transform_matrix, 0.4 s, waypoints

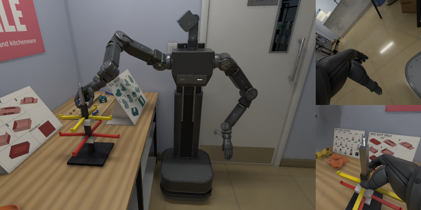R 624 -504 1061, 63 3 -77, 5 -100 0, 33, tips 13 16 105, 19 62 106, 5 62 106, -8 34 56, -18 33 50. L 171 268 491, 0 0 -100, -100 0 0, 81, tips 13 10 103, 18 -89 104, 3 -90 105, -11 -90 102, -24 -88 86. Base. Camera 1354 -103 1386, -91 -9 -39, -9 100 -2
right matrix: 0.774 0.046 0.632 0.624 0.034 -0.999 0.031 -0.504 0.632 -0.002 -0.775 1.061; gripper: 0.033; thumb: 0.013 0.016 0.105; index: 0.019 0.062 0.106; middle: 0.005 0.062 0.106; ring: -0.008 0.034 0.056; little: -0.018 0.033 0.050
left matrix: 0.000 -1.000 -0.002 0.171 -1.000 0.000 -0.001 0.268 0.001 0.002 -1.000 0.491; gripper: 0.081; thumb: 0.013 0.010 0.103; index: 0.018 -0.089 0.104; middle: 0.003 -0.090 0.105; ring: -0.011 -0.090 0.102; little: -0.024 -0.088 0.086
base: 0.000 0.000 0.000

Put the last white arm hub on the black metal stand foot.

right matrix: 0.773 0.047 0.633 0.600 0.034 -0.999 0.033 -0.505 0.633 -0.004 -0.774 1.091; middle: 0.005 0.062 0.105
left matrix: 0.000 -1.000 -0.001 0.171 -1.000 0.000 -0.001 0.269 0.001 0.001 -1.000 0.491
